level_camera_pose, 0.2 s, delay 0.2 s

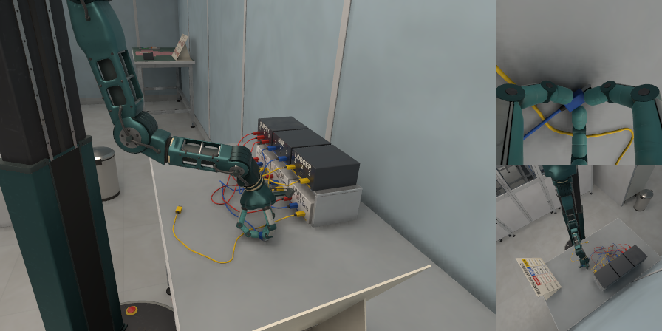R 61 589 780, 16 94 -30, -53 -17 -83, 16, tips 0 -18 136, 13 8 135, -14 8 135. Base. Camera 596, 1 42 91, 100 -3 0
R515647445516594470447483417016t500500500i500500500m500500500 B500500500

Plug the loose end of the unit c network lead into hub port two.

R515647445526584453444473421001t500509494i492495493m511493492
